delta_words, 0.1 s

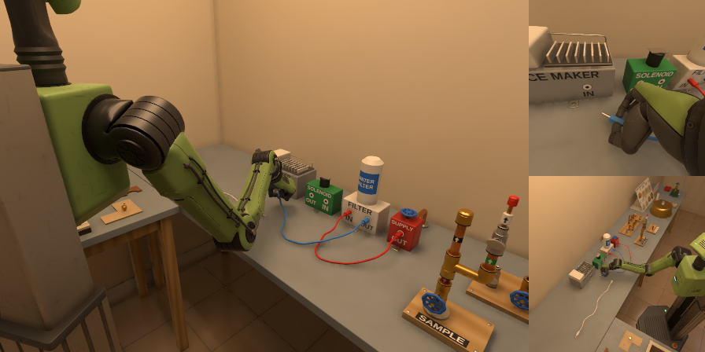R 52 528 1008, -23 90 36, 96 15 24, 3, tips 18 34 106, 19 58 107, 7 45 63, -10 43 56. Base. Camera 567, 0 40 92, 100 0 0

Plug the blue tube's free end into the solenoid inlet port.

R right 17 down 1 near 14 tipnear 1 cw 9 tipleft 3 close 3t501506497i501493497m500500500r500500500 B500500500
